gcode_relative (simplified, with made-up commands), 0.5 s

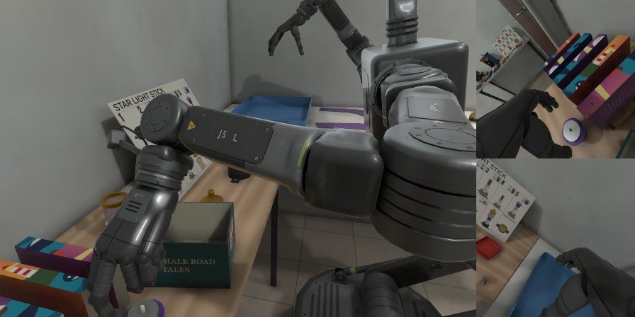R 374 -401 335, 0 0 -100, 100 0 0, 96, tips 15 -12 123, 21 106 124, 4 106 125, -13 107 122, -28 104 102. L 428 564 104, 0 0 -100, -18 -98 0, 72, tips 15 -3 124, 24 -90 125, 6 -90 125, -10 -40 66, -22 -39 59. Base. Camera 198 812 415, 28 -88 -39, -96 -29 -3

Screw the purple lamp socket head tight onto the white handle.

T2 G91 G1 X1.1 Y-0.8 Z-7.4 A0.0 B0.0 C0.0 S72.3
